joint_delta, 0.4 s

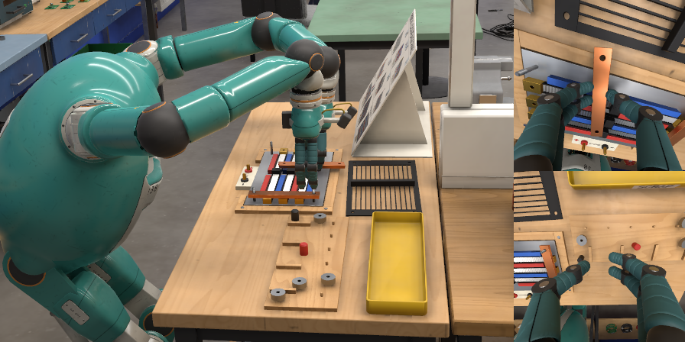R joints 120 85 -71 97 -74 102 -46, 514 -311 126, 0 0 -100, -4 -100 0, 26, tips 0 -22 145, 12 21 147, -12 21 147. L joints 128 38 -84 79 -72 89 -12, 524 -6 35, -8 1 -100, 16 -99 -3, 17, tips 0 18 146, 12 -16 146, -12 -17 147. Torso joints 364. Base. Camera 576 -1830 779, -10 92 -39, 100 8 -6

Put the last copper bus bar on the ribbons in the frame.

R501498500501500501503501t500500500i500500500m500500500 L516583523592505520472484t500480491i500512496m500515494 B500500500
